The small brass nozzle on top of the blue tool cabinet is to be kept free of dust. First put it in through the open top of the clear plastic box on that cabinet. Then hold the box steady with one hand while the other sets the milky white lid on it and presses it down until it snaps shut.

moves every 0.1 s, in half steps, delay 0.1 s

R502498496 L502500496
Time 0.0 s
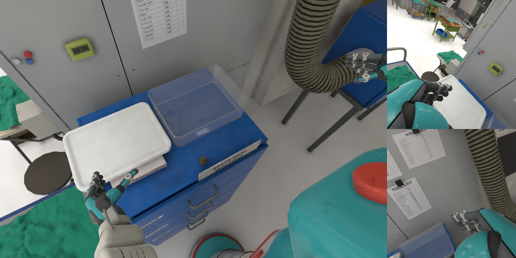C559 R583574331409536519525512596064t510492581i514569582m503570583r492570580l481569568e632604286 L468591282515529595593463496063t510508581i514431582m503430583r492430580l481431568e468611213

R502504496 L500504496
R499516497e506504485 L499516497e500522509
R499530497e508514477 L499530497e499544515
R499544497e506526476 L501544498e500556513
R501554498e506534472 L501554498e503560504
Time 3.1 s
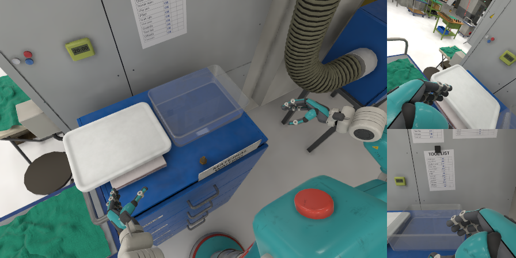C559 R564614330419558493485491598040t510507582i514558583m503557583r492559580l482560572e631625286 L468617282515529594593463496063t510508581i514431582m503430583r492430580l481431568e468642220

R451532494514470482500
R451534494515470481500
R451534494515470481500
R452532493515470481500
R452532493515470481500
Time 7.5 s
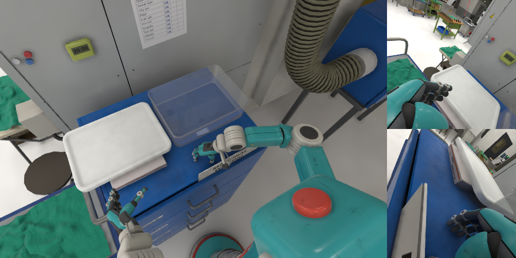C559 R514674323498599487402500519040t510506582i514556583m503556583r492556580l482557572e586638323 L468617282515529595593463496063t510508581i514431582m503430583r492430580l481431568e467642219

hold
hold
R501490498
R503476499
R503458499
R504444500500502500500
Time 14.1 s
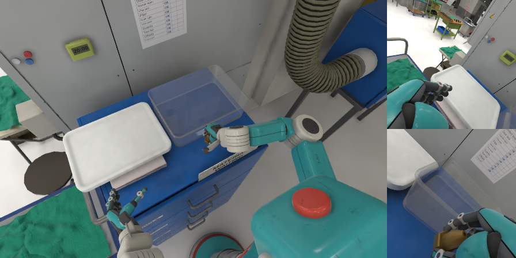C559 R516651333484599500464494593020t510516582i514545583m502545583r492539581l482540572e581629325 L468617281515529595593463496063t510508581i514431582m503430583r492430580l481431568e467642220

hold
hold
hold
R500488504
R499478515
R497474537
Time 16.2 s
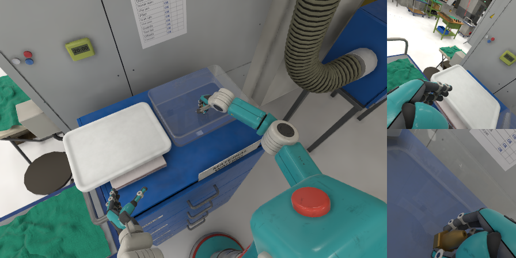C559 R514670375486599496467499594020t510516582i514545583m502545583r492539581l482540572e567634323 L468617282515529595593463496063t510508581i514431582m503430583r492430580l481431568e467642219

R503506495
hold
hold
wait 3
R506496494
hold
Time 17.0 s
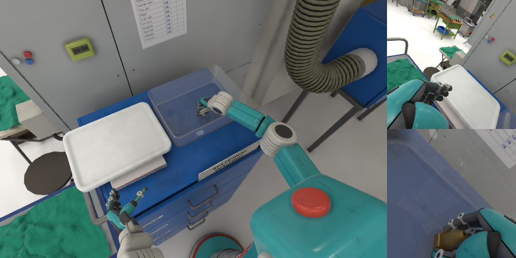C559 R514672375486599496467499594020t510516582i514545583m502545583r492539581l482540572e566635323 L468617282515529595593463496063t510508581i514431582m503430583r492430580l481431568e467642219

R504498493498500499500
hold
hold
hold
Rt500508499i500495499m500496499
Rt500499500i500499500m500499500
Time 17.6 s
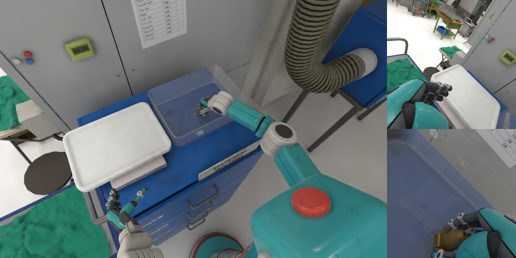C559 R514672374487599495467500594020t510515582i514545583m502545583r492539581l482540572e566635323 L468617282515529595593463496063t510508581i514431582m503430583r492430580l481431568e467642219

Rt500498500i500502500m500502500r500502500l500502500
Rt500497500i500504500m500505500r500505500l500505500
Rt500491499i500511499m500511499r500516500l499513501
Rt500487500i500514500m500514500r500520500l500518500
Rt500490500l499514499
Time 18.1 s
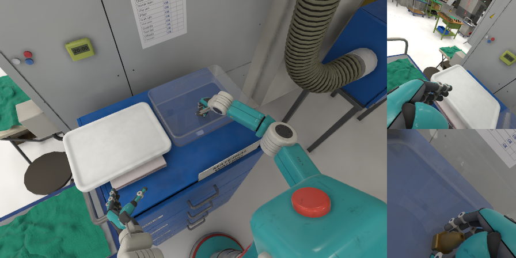C559 R514672374487599495467500594030t510511582i514550583m502551583r492545581l481546573e566635323 L468617282515529595593463496063t510508581i514431582m503430583r492430580l481431568e467642219

Rr500509499l501509498
hold
Rr500501500l501503499
hold
hold
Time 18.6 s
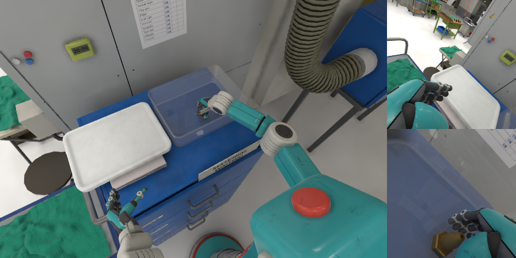C559 R514672374487599495467500594051t510501582i514561583m502561583r492561580l482562571e566635323 L468617282515529595593463496063t510508581i514431582m503430583r492430580l481431568e467642219

Rm501500499
hold
R505492496
R506482497
R507464495
R508444493
R510424489
R511410483502502501500
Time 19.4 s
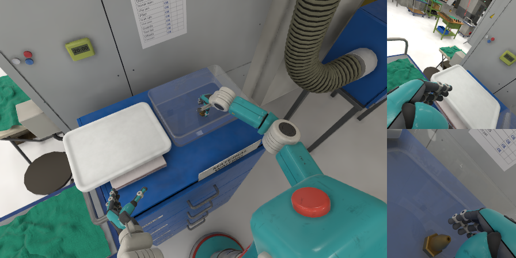C559 R515663374487599495467500594051t510501582i514561583m503561582r492561580l482562571e569630324 L468617282515529595593463496063t510508581i514431582m503430583r492430580l481431568e467642219

R519412481500504504500
R531428485499506511500
R545450492499512520500
R558474501498516529500
R567490506497518532500
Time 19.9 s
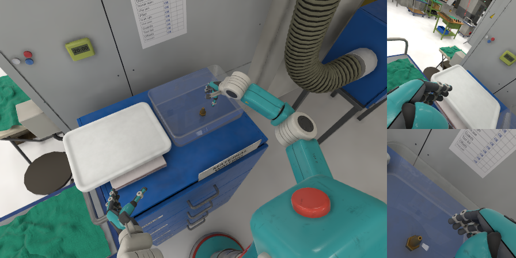C559 R521646371479598496472498596051t510501582i514561583m503561582r492561580l482562571e577625325 L468617281515529595593463496063t510508581i514431582m503430583r492430580l481431568e467642219

R571494508498520533500
R576498506498520533500
R583504501498520533500
R591510494498520533500
R599516489497520535500
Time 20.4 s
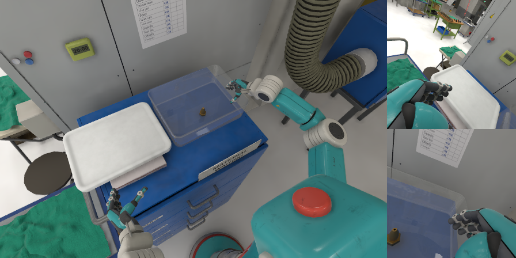C559 R539644373451587501491494599051t510501582i514561583m503561582r492561580l482562571e599629321 L468617282515529594593463496063t510508581i514431582m503430583r492430580l481431568e467642220

R591526489496520534500
R573542491497520532500
R544558494499520531500
R517568498499520531500
R494566499498516526500
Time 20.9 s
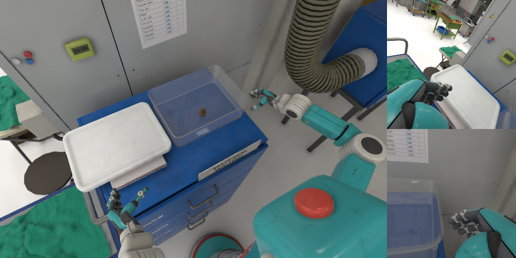C559 R559653372428568510511496599051t510501582i514561583m503561582r492561580l482562571e617628309 L469617282515529594593463496063t510508581i514431582m503430583r492430580l481431568e467642220

R481552501498510517500
R479534500499504511500
R482516500
R489506499
hold
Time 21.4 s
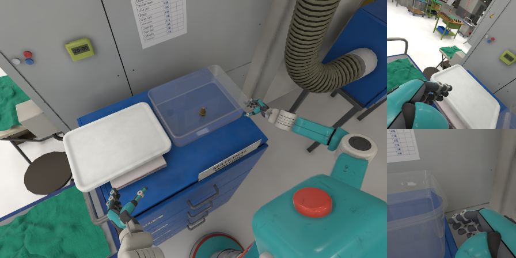C559 R555665373419557515519500598051t510501582i514561583m503561582r492561580l482562571e615631311 L468617282515529594593463496063t510508581i514431582m503430583r492430580l481431568e467642220

hold
hold
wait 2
R496500498
hold
R497498496
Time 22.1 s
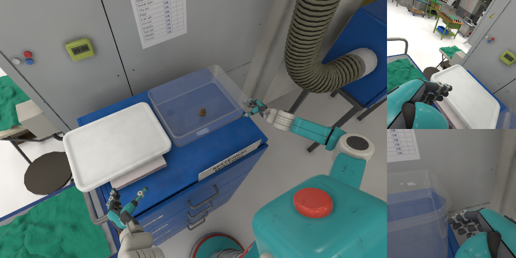C559 R554666374420557516519500598051t510501582i514561583m503561582r492561580l482562571e614632312 L468617282515529594593463496063t510508581i514431582m503430583r492430580l481431568e467642220

hold
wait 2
L499498497
L495494502503500506500
L488486510507502517500
L478474516510502528500
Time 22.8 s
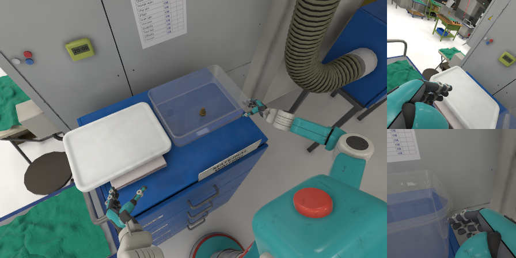C559 R554665374420557516519500598051t510501582i514561583m503561582r492561580l482562571e614632312 L468616282514528595594466496063t510508581i514431582m503430583r492430580l481431568e467642220

L470464523512502542500e497490501
L461456527510500557500e496488503
L454448528508496574500e496488503
L452442527503492592500e497488505
L453442525496488611500e497488505
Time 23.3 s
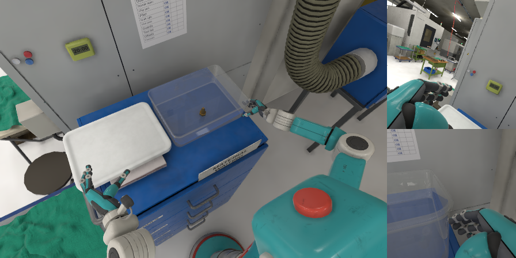C559 R554665374420557516519500598051t510501582i514561583m503561582r492561580l482562571e614632312 L457605290501525597598517495063t510508581i514431582m503430583r492430580l481431568e467640220

L457446525486482626500e497488505
L466454525473474642500e497488505
L478468529462468654500e497486505
L489488533450466664500
L497514537437464670500
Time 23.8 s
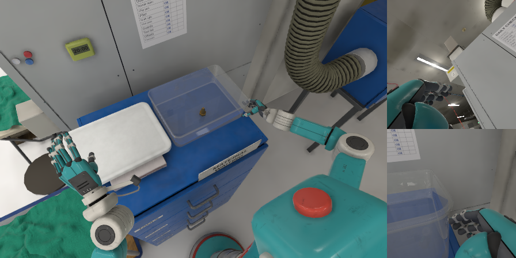C559 R554665374420557516519500598051t510501582i514561583m503561582r492561580l482562571e614632312 L447594298452516586516598490063t510508581i514431582m503430583r492430580l481431568e466636221

L499542540428466675500
L496572538420472673500
L484600530413480665500
L472620515409488655500
L460632495405498642500
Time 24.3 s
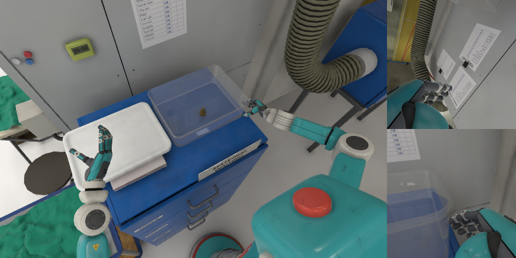C559 R554665374420557516519500598051t510501582i514561583m503561582r492561580l482562571e614632312 L444611308438474574423500436063t510508581i514431582m503430583r492430580l481431568e465632221

L449632473403506623500
L442622456407510603500
L442606442413514583500
L449588437422514563500
L457566439435510545500
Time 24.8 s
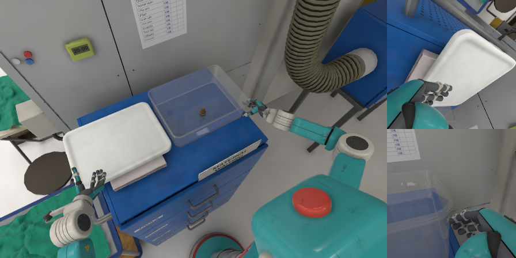C559 R554665374420557516519500598051t510501582i514561583m503561582r492561580l482562571e614632312 L429645297467502594478403495063t510508581i514431582m503430583r492430580l481431568e465629219

L467544451452508531500
L481526467470504518500
L495510484487502507500
hold
L501498498500500500500
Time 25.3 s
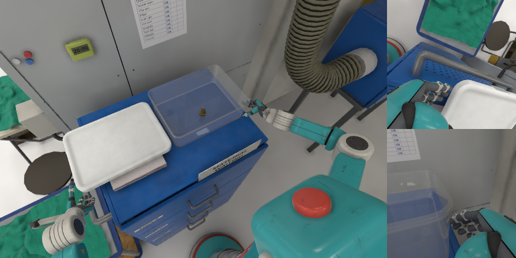C559 R554665374420557516519500598051t510501582i514561583m503561582r492561580l482562571e614632312 L424652290469521593493402520063t510508581i514431582m503430583r492430580l481431568e465628219

hold
hold
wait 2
L505498496
L506498494
hold
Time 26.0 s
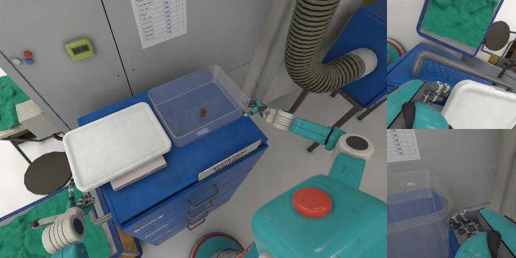C559 R554665374420557516519500598051t510501582i514561583m503561582r492561580l482562571e614632312 L424652290468521593493402520063t510508581i514431582m503430583r492430580l481431568e465628219

hold
hold
L503506499t500492501i500507501m500508500r500508500l500506503
L501514498t500488501i500512501m500512500r500512500l500509504
L502526496t500487500i500512500m500512500r500512500l500509504
L502534496t500494500i500504500m500504500r500505500l500506502
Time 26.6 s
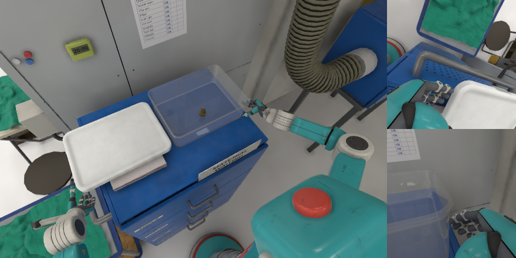C559 R554665374420557516519500598051t510501582i514561583m503561582r492561580l482562571e614632312 L424654290468521593493402519053t510501583i514438583m503437583r492437580l481436570e465629219

L502536496t500487499i500505500m500504500r500505500l500505501
L502538496t500497500i500503500m500504500
L501536498t501484497i500508499m500505499
L501532503t500503500i500501500m500502500
L499522511i500499500
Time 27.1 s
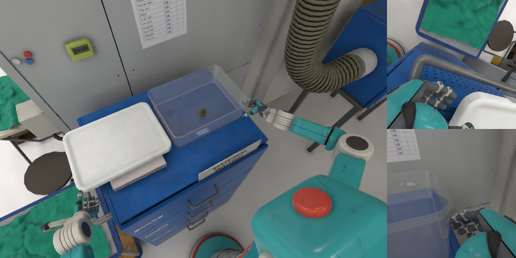C559 R554665373420557516519500598051t510501582i514561583m503561582r492561580l482562571e614632312 L424663290468521593493402519031t510487582i514447583m503446583r492445580l481444572e466632219

L494514520
L492506528
L490500531
L490498531
L491500529
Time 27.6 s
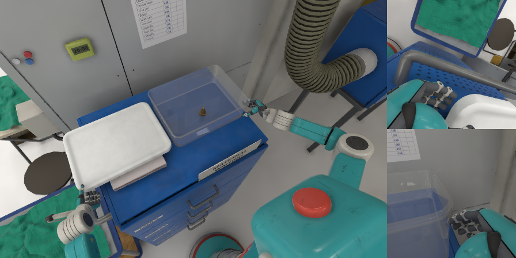C559 R554665374420557516519500598051t510501582i514561583m503561582r492561580l482562571e614632312 L422667296469521593493402520035t510491582i514446583m503446583r492446580l481444572e466635227

L492500523
L496498516
hold
hold
hold
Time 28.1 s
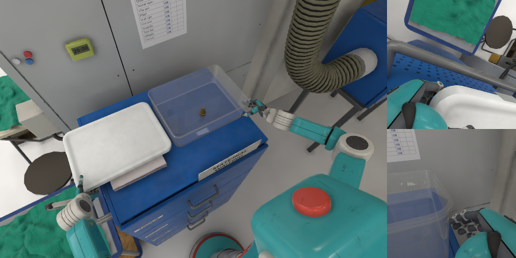C559 R554665374420557516519500598051t510501582i514561583m503561582r492561580l482562571e614632312 L420667302469521593493402520035t510492582i514446583m503446583r492446580l481444572e468635237

hold
R500500496
L505500496
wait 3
Lt500495500i500505500m500505500r500505500l500504500
hold
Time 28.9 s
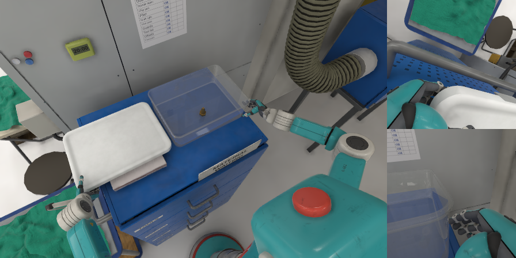C559 R554666374420557516519500598051t510501582i514561583m503561582r492561580l482562571e614632312 L420667302468521593493402520035t510491582i514446583m503446583r492446580l481444572e468635236

Lt500495500i500505500m500505500r500505500l500504500
Lt500496500i500505500m500505500r500505500l500504500
Lt500496500i500506500m500505500r500505500l500504500
Lt500496500i500506500m500505500r500505500l501504500
Lt500496500i500506500m500505500r500505500l501504500
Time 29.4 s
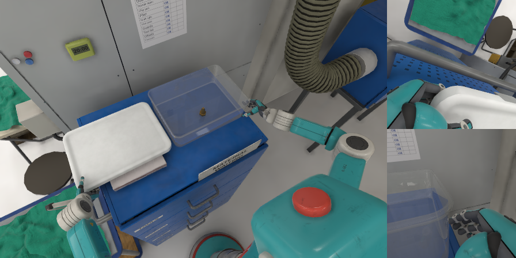C559 R554666374420557516519500598051t510501582i514561583m503561582r492561580l482562571e614632312 L420667302468521593493402520019t510484582i514455583m503455583r492454580l481451572e468635236

Lt500495500i500506500m500505500r500505500l500505500
Li500506500m500505500r500505500l500505500
Lt500495500i500501500m500505500r500505500l500506500
Lt500495500m500505500r500505500l500506500
Lt500495500m500506500r500505500l500506500
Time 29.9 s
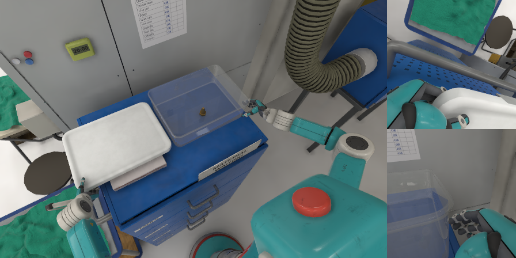C559 R554665374420557516519500598051t510501582i514561583m503561582r492561580l482562571e614632312 L420667302468521593493402519006t510478582i514461583m503463583r492463581l482460573e468635236

Lt501491497i500506498m500502499r500506500l500502499
Lt503474486i499516493m500506496l501503499
Lt507462470i498523487m501509493l501504499
Lt508462464i498521486m501510493r502508496l501504499
L504500493498498499500t508463465i498518488m501508494
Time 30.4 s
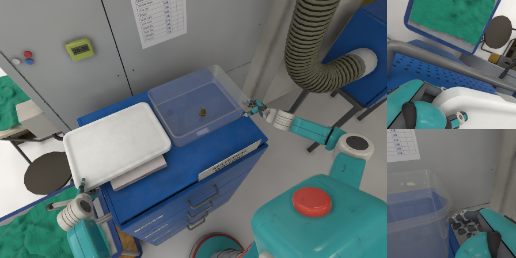C559 R554666374420557516519500598051t510501582i514561583m503561582r492561580l482562571e614632312 L420667302468520593494402519000t511475582i514467581m502468581r492468581l482462572e468635236

Li499518489m501508495l500503499
L503498495t506464466r499505496
Li499518489l499501500
hold
hold
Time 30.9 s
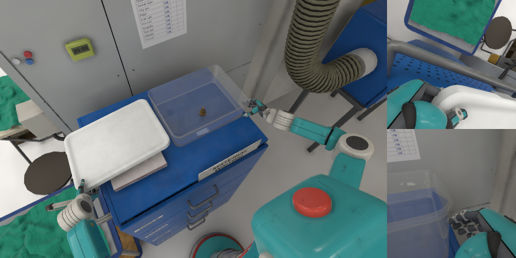C559 R554666374420557516519500598051t510501582i514561583m503561582r492561580l482562571e614632312 L420667302468520592493402519000t513474581i513467581m504468580r491469579l482465571e468635236

hold
Lt505465467r502505498l501501500
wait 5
Lt504465468r502506497l500501500
L503498495500500500500
L503494495504500502500
